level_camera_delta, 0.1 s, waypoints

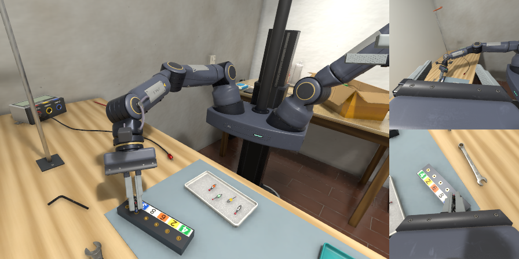R -109 359 328, 22 77 -60, -94 0 -35, 6. L 338 16 421, -95 7 30, 30 32 90, 110. Camera 405, 3 45 89, 100 -7 0

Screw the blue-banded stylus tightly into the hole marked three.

R503500500499559500500 L500500500500500500500
